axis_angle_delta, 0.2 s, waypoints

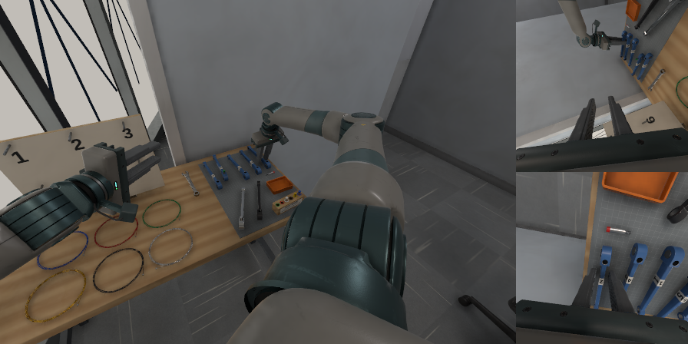R 455 -840 21, 24 -15 -96, 54 84 0, 27. L 528 -374 314, 25 -95 -21, 8 24 -97, 28. Camera 93 -81 626, 35 -69 -63, -89 -45 0

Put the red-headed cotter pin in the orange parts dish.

right position: -0.1 0.1 4.0; rotation: 0.04 0.05 1.00 1.5
left position: 0.0 0.0 0.0
